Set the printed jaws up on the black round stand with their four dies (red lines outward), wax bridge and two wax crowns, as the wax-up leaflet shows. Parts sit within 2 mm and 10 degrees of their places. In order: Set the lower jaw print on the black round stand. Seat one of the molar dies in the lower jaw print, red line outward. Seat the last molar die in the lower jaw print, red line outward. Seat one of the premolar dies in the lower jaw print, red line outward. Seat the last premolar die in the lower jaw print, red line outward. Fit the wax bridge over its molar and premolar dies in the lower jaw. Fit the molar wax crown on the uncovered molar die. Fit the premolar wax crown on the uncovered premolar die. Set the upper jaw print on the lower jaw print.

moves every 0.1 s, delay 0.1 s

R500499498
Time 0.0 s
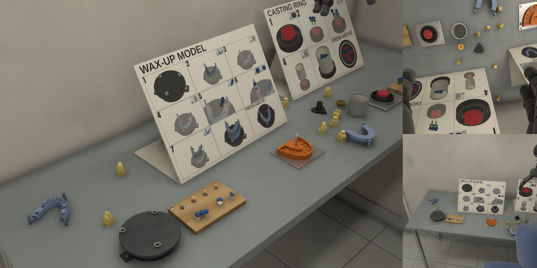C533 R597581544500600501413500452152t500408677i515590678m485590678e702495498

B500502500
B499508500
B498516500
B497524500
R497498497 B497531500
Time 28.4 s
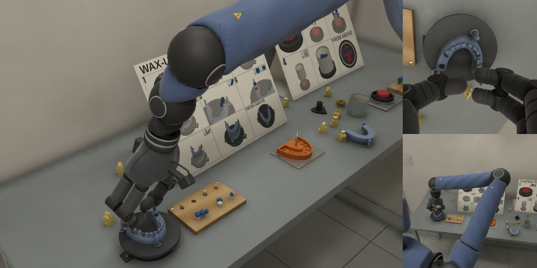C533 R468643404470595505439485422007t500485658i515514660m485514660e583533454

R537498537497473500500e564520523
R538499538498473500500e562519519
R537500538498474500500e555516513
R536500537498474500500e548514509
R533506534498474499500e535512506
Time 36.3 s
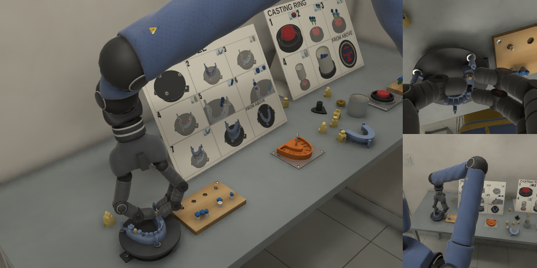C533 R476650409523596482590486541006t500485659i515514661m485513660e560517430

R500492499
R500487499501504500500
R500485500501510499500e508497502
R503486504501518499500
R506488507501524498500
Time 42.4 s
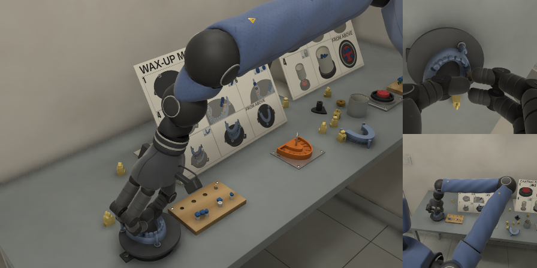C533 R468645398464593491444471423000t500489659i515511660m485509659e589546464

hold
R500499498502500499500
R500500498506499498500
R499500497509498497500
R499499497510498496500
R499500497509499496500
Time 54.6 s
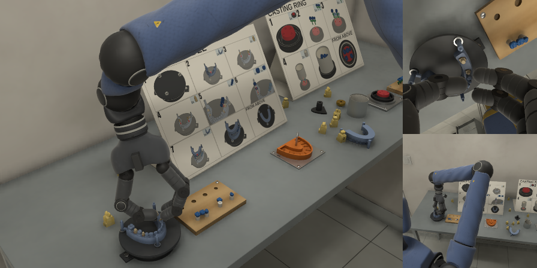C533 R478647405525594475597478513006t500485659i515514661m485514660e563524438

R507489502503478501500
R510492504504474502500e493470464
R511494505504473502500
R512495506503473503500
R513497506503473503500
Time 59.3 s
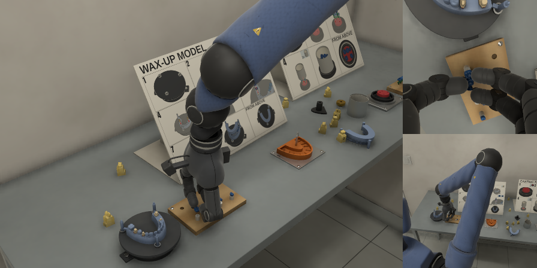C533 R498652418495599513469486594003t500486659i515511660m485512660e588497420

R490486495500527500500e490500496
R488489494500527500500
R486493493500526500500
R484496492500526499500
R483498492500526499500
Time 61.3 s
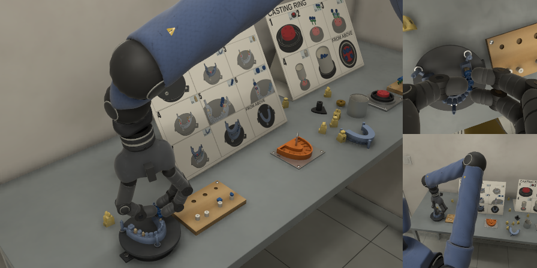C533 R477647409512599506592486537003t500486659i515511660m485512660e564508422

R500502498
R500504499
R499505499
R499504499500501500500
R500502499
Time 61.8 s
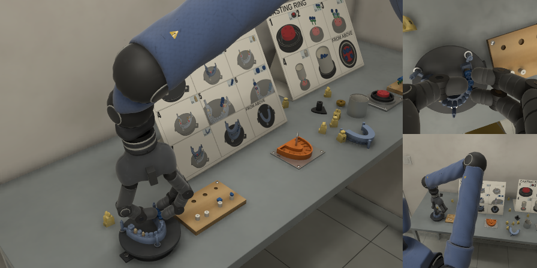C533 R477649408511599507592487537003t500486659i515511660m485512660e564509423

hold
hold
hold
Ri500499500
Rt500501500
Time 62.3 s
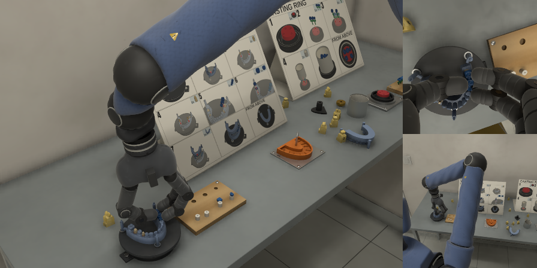C533 R477650409510599507592488536003t500486659i515511660m485512660e564509424

Rt500499500i500501500m500501500
Rt500497500i500502500m500503500
Rt500496500i500504500m500504500
Rt500497500i500505500
hold
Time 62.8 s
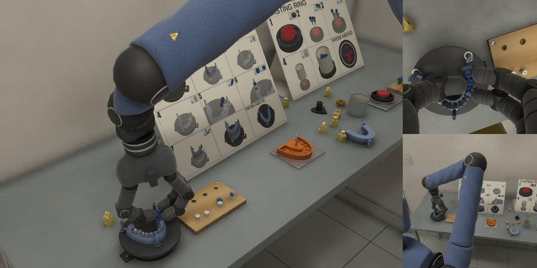C533 R477650409511599507592488536007t500484659i515513661m485514660e564509424

hold
hold
hold
R499498498
R499495498
R500492499
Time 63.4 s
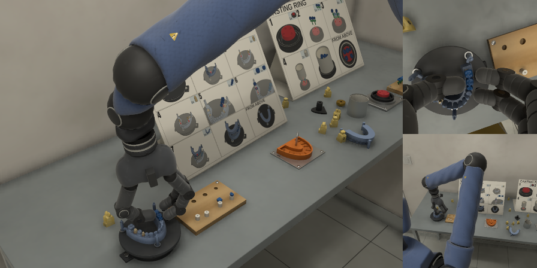C533 R477650408511599507592488536011t500482659i515516661m485516660e564509423

R501487500499505500500
R503484502498510500500
R511485508497517500500
R520488514496523501500
R527492518495527501500e540510531
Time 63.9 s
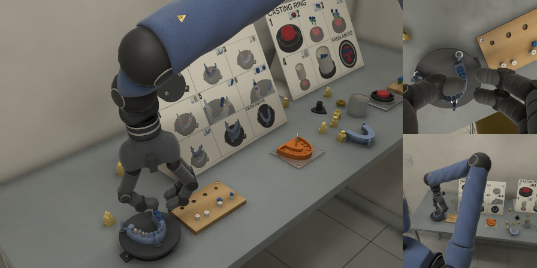C533 R480643411511599502598489519011t500482659i515516661m485516660e569509426

R530496520495527501500
R531498520496526501500
R531499520496527502500
R530501520496527503500
R529504519496526503500e552521528
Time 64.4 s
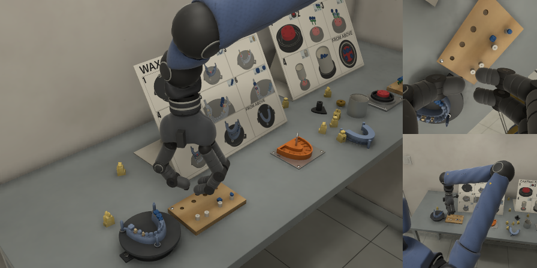C533 R494642421506599491597492476011t500482659i515516661m485516660e593515443

R526511517497526503500e547523525
R522518513497526503500e542528525
R514521508497527504500e535530523
R507519503498526504500e528528520
R502515500499521503500e519522515
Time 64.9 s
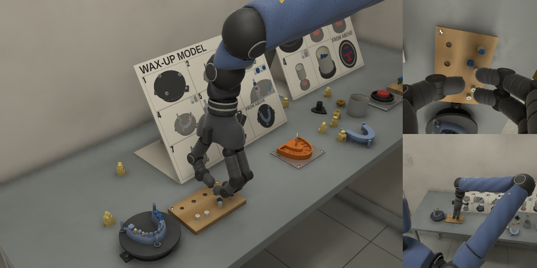C533 R506650429491598484572495431011t500482659i515516661m485516660e616528457

R501511499500515502500e513516510
R500505499500507502500e507509505
R500501498500502501500
hold
hold
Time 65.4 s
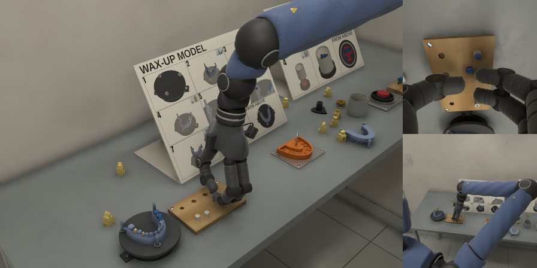C533 R506654429485598485558497419011t500482659i515516661m485516660e622534461

R500503499500503500500
R500507500501506500500
R500509500
R500507499
hold
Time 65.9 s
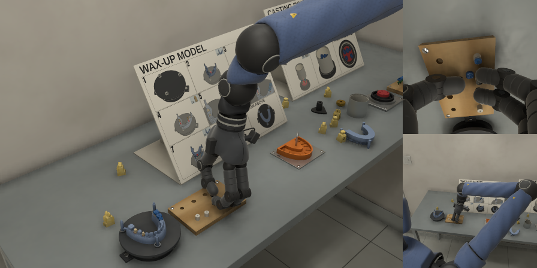C533 R506657430485598487554497416011t500482659i515516661m485516660e622536462

hold
R499499499
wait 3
Rt500506500i500494500m500495500
hold
Rt500506500m500495500
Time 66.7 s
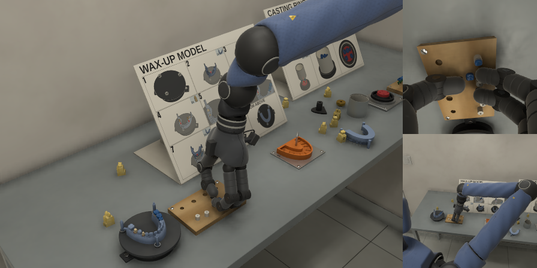C533 R506658430484598487554497416010t500483659i515516661m485515660e621537462

Rt500499500i500499499m500495500
Rt500500499i500498499m500499500
Rt500501498i500497498m500500499
hold
Rt500502499
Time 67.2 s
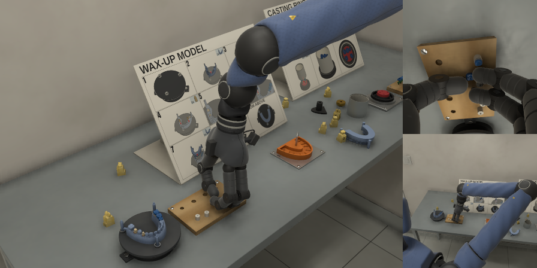C533 R506658430484598487554497416003t500486659i515513661m485510660e621537462

hold
R500497499
R500493499
R499488499500498500500
R499484498500494500500
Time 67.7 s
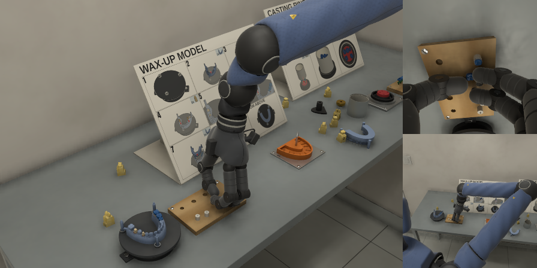C533 R506657430484598487554497416003t500486659i515513661m485510659e622536462

R497478497500487500500
R493474494500480500500e492482488
R487476489500475499500
R479483484501472499500
R474491480501472499500
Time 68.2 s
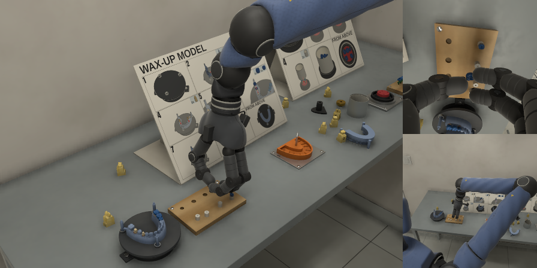C533 R504646428489598483574497433003t500486659i515513661m485510659e619529457

R472496479500472500500
R473498478500472500500e458489487
R473499478500472500500e456487483
R473498477501473500500
R473499477501473500500
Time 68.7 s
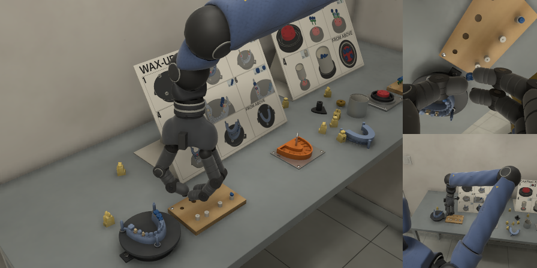C533 R491644417499598481598497478003t500486659i515513661m485510659e597521449

R473500478500473501500
R473500479500473501500
R473499478500473501500
R473498477501472501500e458487467
R475499479501473501500
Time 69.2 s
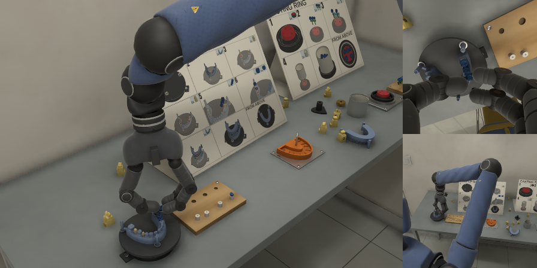C533 R477644406508598483596497528003t500486659i515513661m485510659e574516437

R479501482501473501500
R484503487500474501500
R491505492500477500500
R496504495500484500500
R498502497
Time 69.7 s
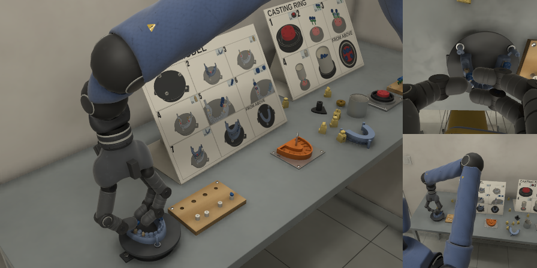C533 R468646398514598489575497566003t500486659i515513661m485510659e559511421

hold
hold
hold
R500499498502500501500
R500500498503500502500
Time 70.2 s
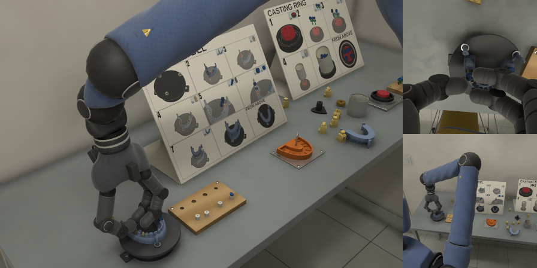C533 R467647398515598490568497573003t500486659i515513661m485510659e557510420

R500502498
R500504499
R500505499
R500505499
hold
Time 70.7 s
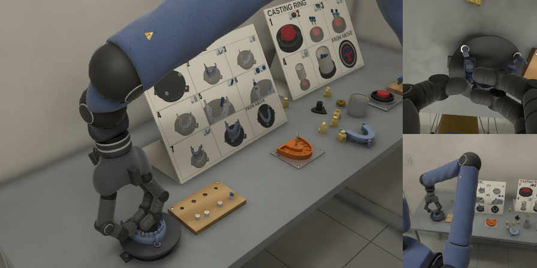C533 R467648398513599493568496573003t500486659i515513661m485510659e557510420

hold
hold
Rt500501499i500499499
Rt500499500i500499500
Rt500498500i500502500m500502500
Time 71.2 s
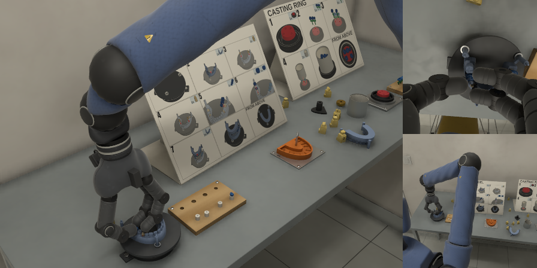C533 R467649398513599493568496573003t500486659i515513661m485510659e557511420

Rt500497500i500503500m500503500
Rt500497500i500504500m500505500
hold
hold
Rm500501501
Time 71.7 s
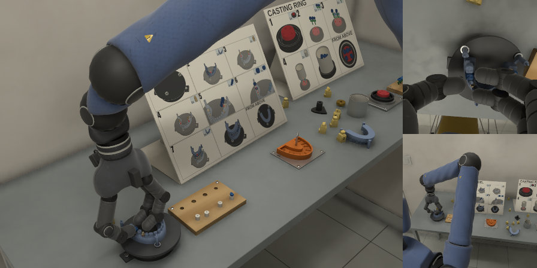C533 R467649398513599493568496573010t500483659i515516661m485515659e557511420

Ri500500499
hold
R500497498
R500494498
R500489499501502500500
R501486500501506499500
R507485504500513499500
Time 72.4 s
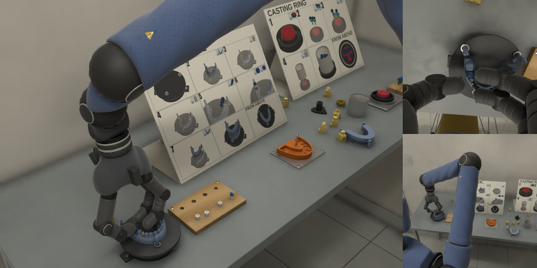C533 R467647398513599493569496572011t500482659i515516660m485516660e558510420

R515487511499520499500
R523491517499525498500e529505525
R527496519499526498500
R527498518499526498500
R528499519499526498500
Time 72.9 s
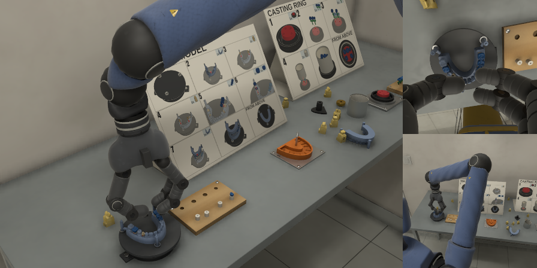C533 R476642404511599488590495544011t500482659i515516660m485516660e570511429

R528499519499526498500
R528499519499526498500
R528498519499527498500e540512524
R527499519499526499500e541512521
R528499519499526499500
